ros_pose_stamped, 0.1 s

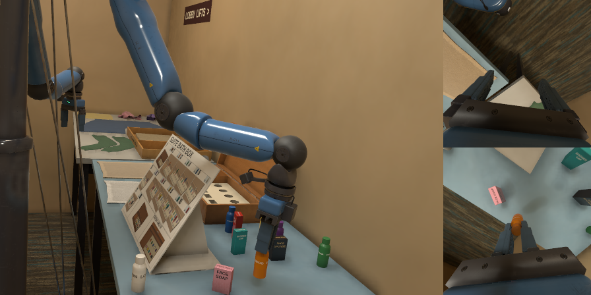R 72 -705 942, -2 11 -99, 100 9 -1, 20. L 490 430 982, 0 0 -100, 0 100 0, 94. Base. Camera -782 -1047 1344, 85 48 -20, 51 -85 11
right_pose: {position: {x: 0.0716, y: -0.7050, z: 0.9419}, orientation: {x: -0.674, y: -0.736, z: -0.037, w: 0.045}}
right_gripper: {position: 0.0200}
left_pose: {position: {x: 0.4900, y: 0.4299, z: 0.9816}, orientation: {x: 0.000, y: -1.000, z: 0.000, w: 0.000}}
left_gripper: {position: 0.0940}
base: {forward: 0.0000, left: 0.0000, turn_left: 0.000}

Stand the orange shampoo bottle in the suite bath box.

right_pose: {position: {x: 0.0737, y: -0.7042, z: 0.9777}, orientation: {x: -0.674, y: -0.736, z: -0.038, w: 0.045}}
right_gripper: {position: 0.0171}
left_pose: {position: {x: 0.4899, y: 0.4301, z: 0.9815}, orientation: {x: 0.000, y: -1.000, z: 0.000, w: 0.000}}
